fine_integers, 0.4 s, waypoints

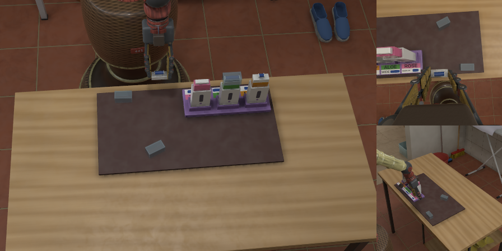R 500 24 960, 27 -3 -96, -13 -99 0, 48. Camera 1551 -171 2442, -49 14 -86, 21 98 4
50013,2359,95960,30890,-2068,4253,4795

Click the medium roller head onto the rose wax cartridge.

52458,5938,103412,30874,-1918,4123,3695
